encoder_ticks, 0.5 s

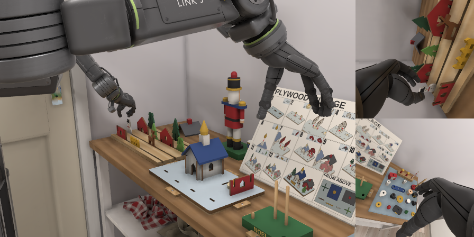R joints 64 84 -59 110 72 -63 29, 500 -400 1117, 0 0 -100, 100 0 0, 81, tips 13 -10 103, 18 89 104, 3 90 105, -11 90 102, -24 88 86. L joints 69 95 -125 117 -5 -63 80, 291 554 886, -15 60 -78, -96 -26 -2, 20, tips 13 -23 105, 20 -55 105, 6 -55 105, -8 -34 55, -18 -33 50. Torso joints 815. Base. Camera 203 -954 1280, 19 94 -27, 98 -21 -4
2781,3001,1378,3304,2871,1329,2378,81,13,-10,103,18,89,104,3,90,105,-11,90,102,-24,88,86,2835,3132,622,3381,1995,1336,2961,20,13,-23,105,20,-55,105,6,-55,105,-8,-34,55,-18,-33,50,815,0,0,2048

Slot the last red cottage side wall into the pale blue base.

2781,3002,1378,3305,2872,1330,2379,81,13,-10,103,18,89,104,3,90,105,-11,90,102,-24,88,86,2776,3032,576,3242,1966,1342,3117,20,13,-23,105,20,-55,105,6,-55,105,-8,-33,55,-17,-33,50,815,0,0,2048
